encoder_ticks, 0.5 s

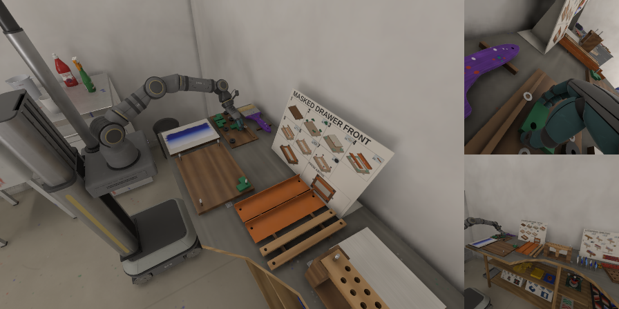R joints -22 64 -33 52 -10 66 105, 638 -36 22, 16 -1 -99, -2 -100 0, 48, tips 13 9 105, 18 69 105, 3 70 105. Torso joints 512. Base. Camera 232 -836 703, 29 65 -71, 89 -45 -5
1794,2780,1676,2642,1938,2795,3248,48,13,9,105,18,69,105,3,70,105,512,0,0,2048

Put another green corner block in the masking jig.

1792,2726,1668,2641,1933,2837,3216,33,14,29,101,18,55,103,3,62,104,512,0,0,2048
